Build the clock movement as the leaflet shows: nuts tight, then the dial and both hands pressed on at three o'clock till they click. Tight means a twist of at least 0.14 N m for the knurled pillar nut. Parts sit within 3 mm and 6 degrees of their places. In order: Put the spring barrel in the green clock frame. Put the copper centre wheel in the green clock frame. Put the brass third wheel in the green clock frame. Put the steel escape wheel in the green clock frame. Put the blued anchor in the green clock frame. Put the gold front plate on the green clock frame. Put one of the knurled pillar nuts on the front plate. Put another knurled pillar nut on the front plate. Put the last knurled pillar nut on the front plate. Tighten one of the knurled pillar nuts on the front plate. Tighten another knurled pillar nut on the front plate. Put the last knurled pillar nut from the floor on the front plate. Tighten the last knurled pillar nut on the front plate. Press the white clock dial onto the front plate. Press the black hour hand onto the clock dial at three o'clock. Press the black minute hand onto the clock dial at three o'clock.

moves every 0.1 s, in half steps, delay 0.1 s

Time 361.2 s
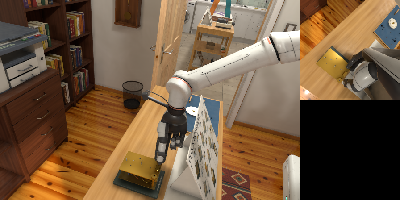C532 R527646385486576436516565574042t521536677i534599678m509599679r486557594l470555585e615521373

R500490503507452499500i500504501m500499499
R502498499510414500500i499495500m499496499
R503504500507400502500i498491498m500496498
R501504502501400502500i499492498m500497499
R504504505500404500500i499495499
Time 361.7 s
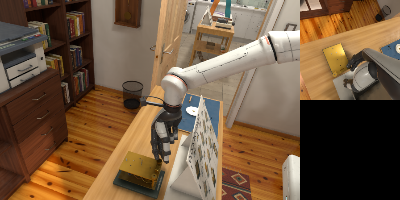C532 R530644385520579443473561575043t521536677i534602679m509599678r486557594l470555585e613522373

R502502506501404502500
R502502506500402503500
R501504507500402503500
R501504507501402507500
R503504507498406514500
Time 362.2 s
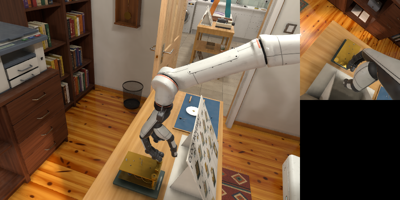C532 R533644388558580484423560522040t521536677i534597678m509598678r486557594l470555585e608526372

R505502509497410518500
R503504513494416515500
R500504513493418513500
R497506512493418508500
R493504511495416504500
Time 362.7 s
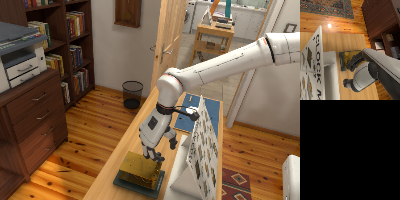C532 R533644393540587527428549451040t521536677i534597678m509598678r486557594l470555585e612523371

R489504509497412500500
R491504507499408498500
R489504506499406498500
R490504503499404498500
R488504502502402499500
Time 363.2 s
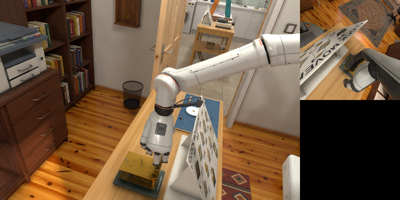C532 R529644395504588547491547412040t521536677i534597678m509598678r486557594l470555585e609525371

R490510497506398501500
R492516496508404501500
R494526499504446499500
R497530505500498497500
R500524510496552495500
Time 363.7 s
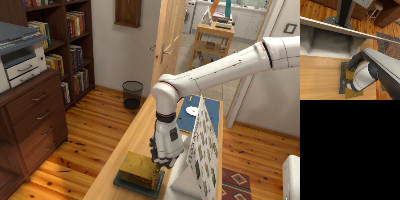C532 R525647393466586537558550436040t521536677i533597678m509598678r486557594l470555585e608526369

R504520515493590495500
R505518516496604498500i501506502
R507518512500602500500i501507501m499503502
R511518507503602500500i502508501
R514518504503598500500i502510502m499504503
